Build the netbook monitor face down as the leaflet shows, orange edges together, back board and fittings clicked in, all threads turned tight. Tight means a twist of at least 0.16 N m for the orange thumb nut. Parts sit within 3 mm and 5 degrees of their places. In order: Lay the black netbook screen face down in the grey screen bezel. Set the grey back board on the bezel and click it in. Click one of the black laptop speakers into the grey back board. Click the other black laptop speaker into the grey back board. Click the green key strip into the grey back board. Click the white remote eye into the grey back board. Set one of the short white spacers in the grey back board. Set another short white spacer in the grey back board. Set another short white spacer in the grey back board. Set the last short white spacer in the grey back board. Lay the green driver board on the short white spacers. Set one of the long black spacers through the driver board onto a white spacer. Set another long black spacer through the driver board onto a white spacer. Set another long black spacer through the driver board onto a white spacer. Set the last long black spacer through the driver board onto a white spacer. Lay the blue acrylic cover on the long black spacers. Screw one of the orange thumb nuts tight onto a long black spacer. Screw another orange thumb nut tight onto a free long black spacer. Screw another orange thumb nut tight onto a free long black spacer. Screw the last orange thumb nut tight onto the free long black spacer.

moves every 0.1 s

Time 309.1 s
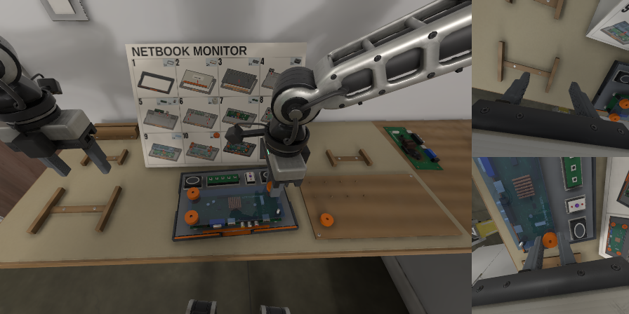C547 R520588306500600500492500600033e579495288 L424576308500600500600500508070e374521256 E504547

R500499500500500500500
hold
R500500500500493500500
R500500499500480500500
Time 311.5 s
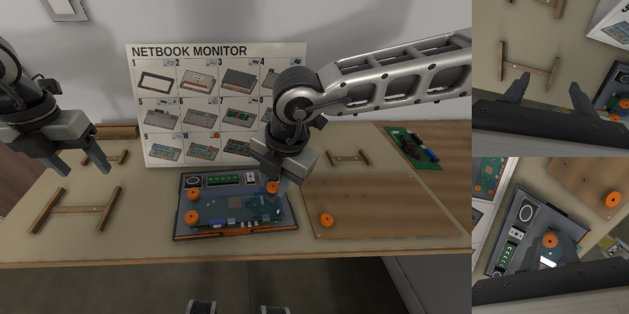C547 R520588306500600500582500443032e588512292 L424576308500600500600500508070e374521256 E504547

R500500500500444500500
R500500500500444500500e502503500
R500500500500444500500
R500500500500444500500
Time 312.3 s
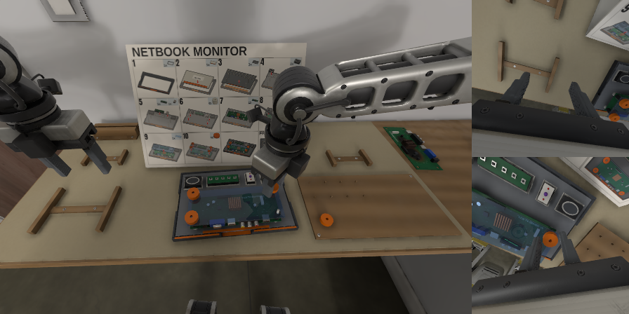C547 R520588306500600500566500575023e589516292 L424576308500600500600500508070e374521256 E504547

hold
hold
R500500500500507500500
R500500500500520500500
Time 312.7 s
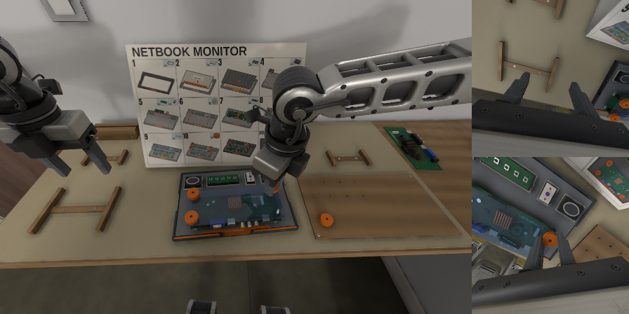C547 R520588306500600500568500574023e589516292 L424576308500600500600500508070e374521256 E504547

R500500500500534500500
R500500500500547500500e500494499
R500500500500554500500
R500500500500556500500
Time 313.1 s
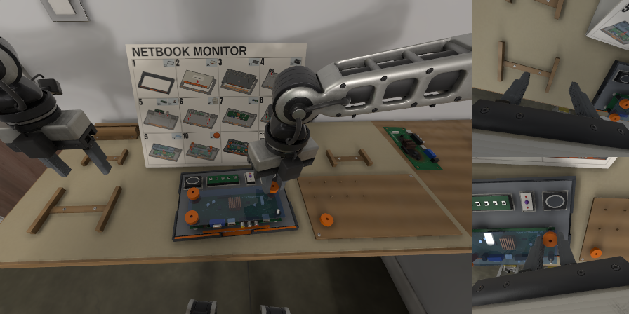C547 R520588306500600500598500519023e589514292 L424576308500600500600500508070e374521256 E504547

R500500500500556500500
R500500500500556500500e499494499
R500500500500556500500
R501500500500556500500
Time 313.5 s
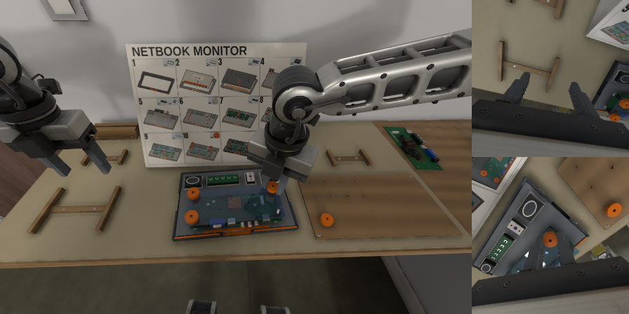C547 R520588306500600500580500440023e588512292 L424576308500600500600500508070e374521256 E504547

R501500500500556500500e499493499
R501500500500556500500
R500500500500556500500
R500500500500556500500
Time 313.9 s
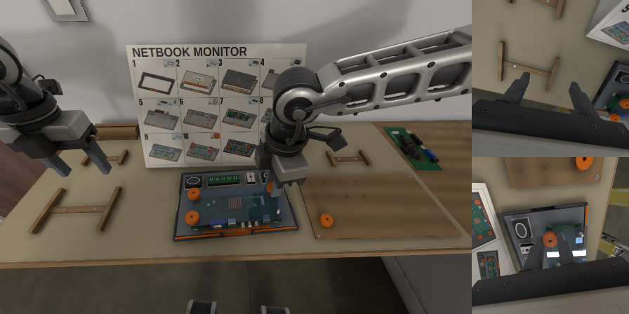C547 R520588306500600500509500400023e587511291 L424577308500600500600500508070e374521256 E504547

R500500500500556500500e496493499
R500500500500556500500
R500500499500556500500
R500500499500557500500e495492499
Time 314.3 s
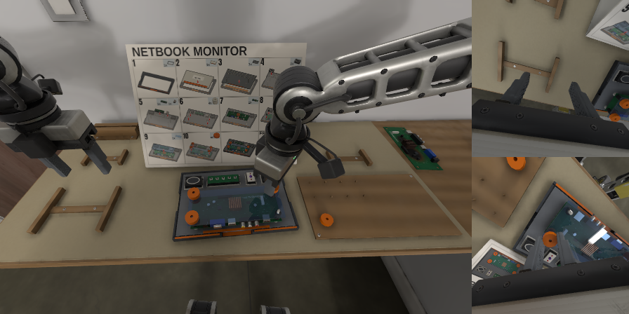C547 R520588306500600500432500426023e586508291 L424576308500600500600500508070e374521256 E504547

R500500499500557500500
R500500500500556500500
R500500500500556500500e495490498
R500500500500556500500
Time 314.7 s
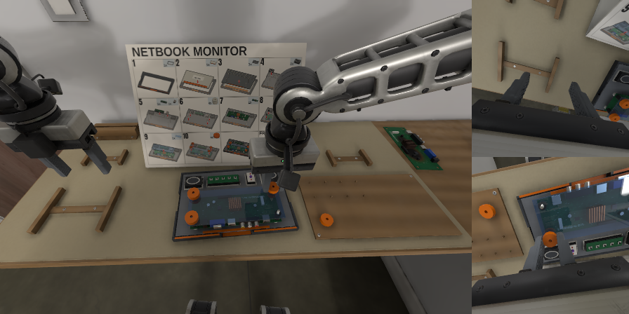C547 R520588306500600500400500501023e585504290 L424576308500600500600500508070e374521256 E504547

R500500500500556500500
R499500500500556500500
R499500500500556500500e493489498
R499500500500556500500
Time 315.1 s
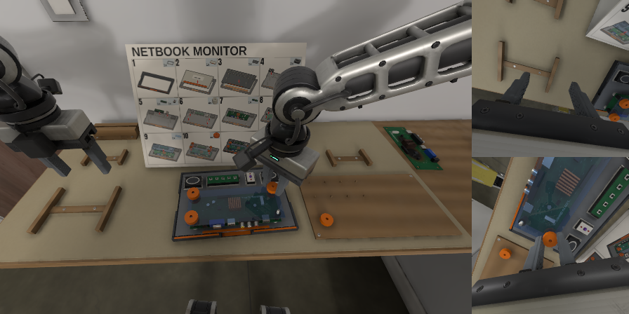C547 R520588306500600500434500575023e582500289 L424576308500600500600500508070e374521256 E504547

R499500500500551500500
R500500500500542500500
R500500500500528500500
R500500500500512500500
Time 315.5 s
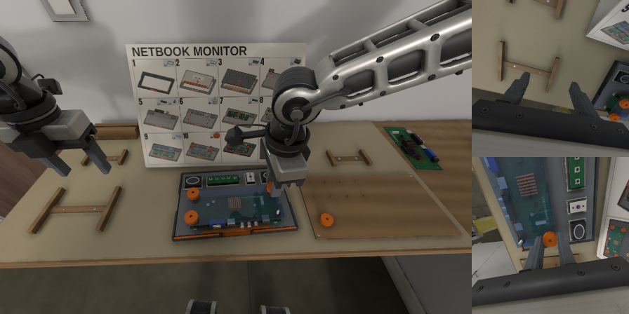C547 R520588306500600500489500599023e580496289 L424576308500600500600500508070e374521256 E504547

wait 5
R500501501
hold
hold
hold
R500501500500500500510
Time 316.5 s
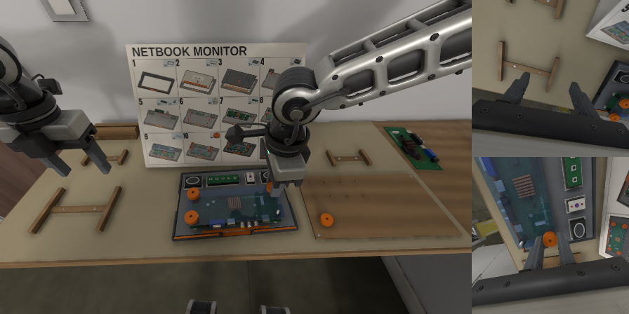C547 R520588306500600500491500600024e580496289 L424576308500600500600500508070e374521256 E504547

R500501500500500500509
hold
R500500500
R500500500500494500500
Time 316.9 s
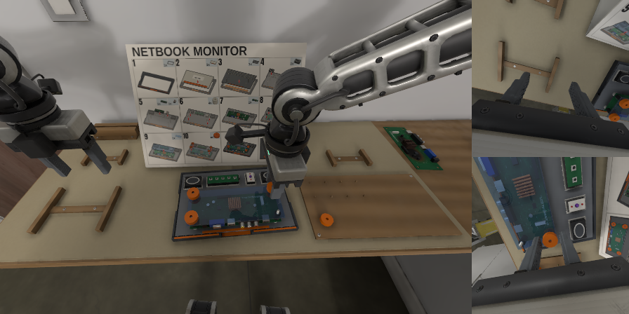C547 R520588306500600500490500600032e580496289 L424576308500600500600500508070e374521256 E504547

R500500500500482500500
R500500500500468500500
R500500500500457500500e504506502
R500500500500450500500
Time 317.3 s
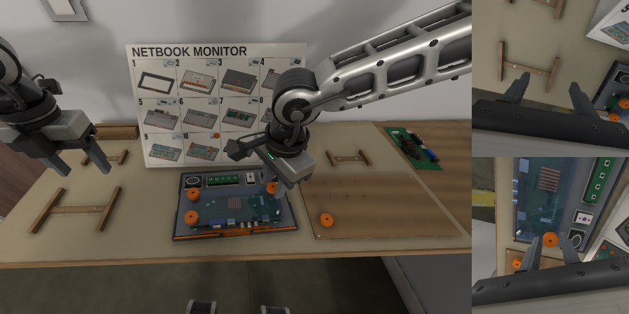C547 R520588306500600500442500582032e581499289 L424577308500600500600500508070e374522256 E504547

R500500500500448500500
R500500500500448500500
R500500500500448500500
R500500500500448500500
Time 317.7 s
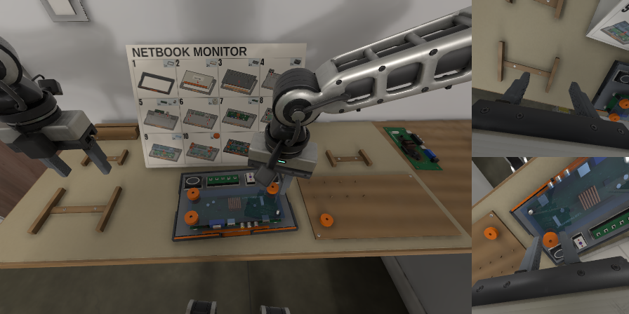C547 R520588306500600500402500518032e584503290 L424577308500600500600500508070e374521256 E504547

R500500500500448500500e503506501
R500500501500448500500
R500500500500448500500
R500500500500448500500
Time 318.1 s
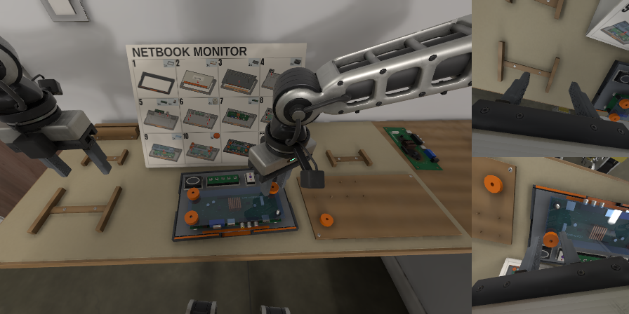C547 R520588306500600500417500444032e586507291 L424577308500600500600500508070e374521256 E504547

R500500500500448500500
R500500500500448500500e500505501
R500500500500448500500
R500500500500448500500
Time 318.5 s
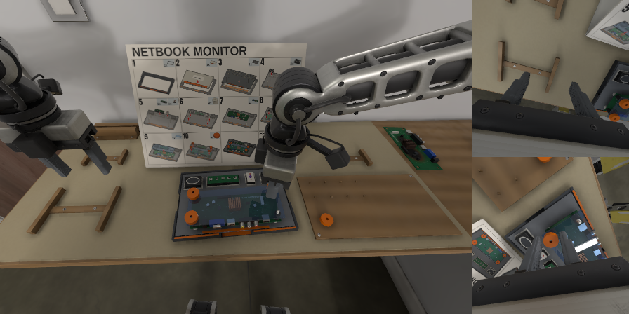C547 R520588306500600500480500402032e587509291 L424576308500600500600500508070e374521256 E504547

R500500500500448500500
R500500500500448500500e500504501
R500500500500448500500
R500500500500448500500
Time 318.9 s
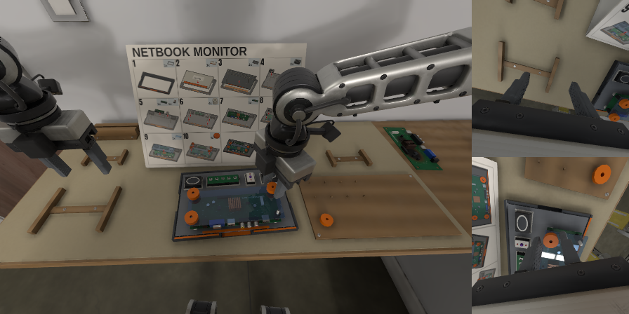C547 R520588306500600500555500416032e588512292 L424577308500600500600500508070e374521256 E504547

R500500500500448500500
R500500500500448500500e501503500
R500500500500448500500
R500500500500453500500
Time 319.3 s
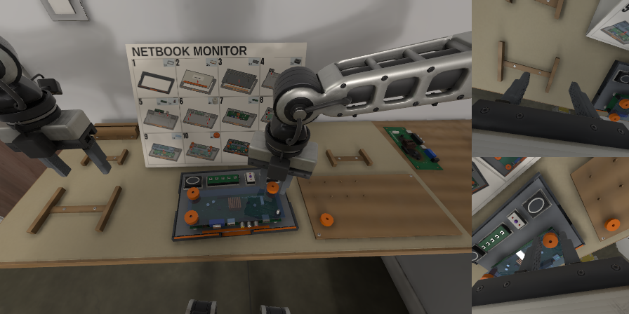C547 R520588306500600500598500478032e588514292 L424576308500600500600500508070e374521256 E504547

R500500500500462500500
R500500500500475500500
R500500500500489500500
hold
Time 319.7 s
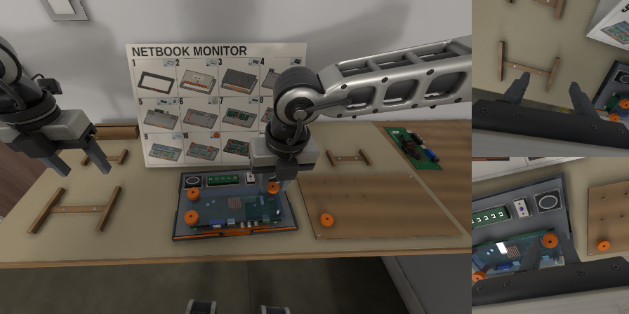C547 R520588306500600500600500508032e589515292 L424576308500600500600500508070e374521256 E504547

hold
R500500500500500500468
hold
hold
hold
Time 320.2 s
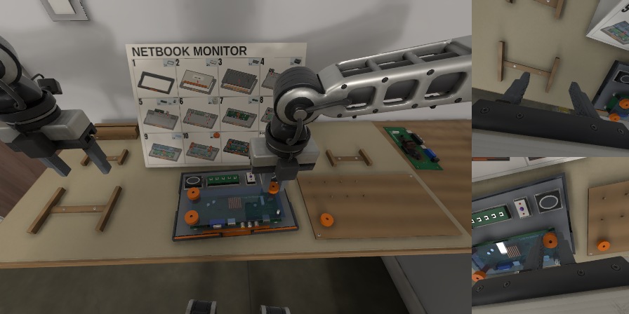C547 R520588306500600500600500508023e589515292 L424576308500600500600500508070e374521256 E504547

R500502500500504500500
R500505500500512500500
R500506500500520500500e497498501
R500506500500525500500
